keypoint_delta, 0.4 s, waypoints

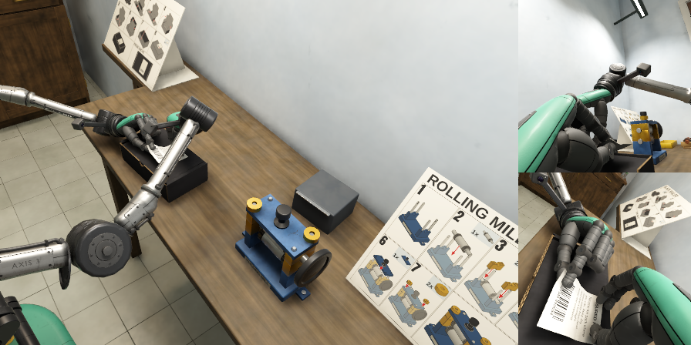R -164 658 772, -5 99 9, -45 -11 89, 27, tips 16 27 123, 24 69 126, 7 69 125, -10 40 66, -21 39 60. L -229 642 747, 62 28 -74, -53 84 -13, 0, tips 15 -39 123, 17 -50 125, 6 -45 63, -10 -43 56, -22 -42 51. Base. Camera 1559, 5 69 72, 100 -7 0

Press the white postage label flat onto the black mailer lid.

R501509501500501496496499504t499496502i500499500m499500500r500500500l500500500 L501499501497503500501495501t499500500i500501500m500500500r500500500l500500500 B500500500
